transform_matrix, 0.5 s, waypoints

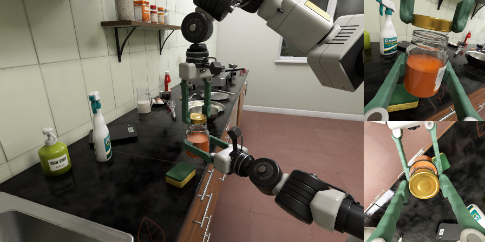R 602 -354 223, 0 0 -100, 96 29 0, 63. L 600 -354 134, 34 -94 0, -94 -34 0, 71. Camera 844 211 449, -30 -88 -37, -94 33 -1
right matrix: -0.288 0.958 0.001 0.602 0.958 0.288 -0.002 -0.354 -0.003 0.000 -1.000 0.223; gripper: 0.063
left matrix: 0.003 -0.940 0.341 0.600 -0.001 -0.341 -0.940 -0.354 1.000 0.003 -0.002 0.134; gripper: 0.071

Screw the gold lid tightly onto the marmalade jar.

right matrix: -0.297 0.955 0.001 0.599 0.955 0.297 -0.002 -0.350 -0.003 0.000 -1.000 0.219; gripper: 0.050
left matrix: 0.002 -0.940 0.342 0.600 0.000 -0.342 -0.940 -0.354 1.000 0.002 -0.001 0.136; gripper: 0.062
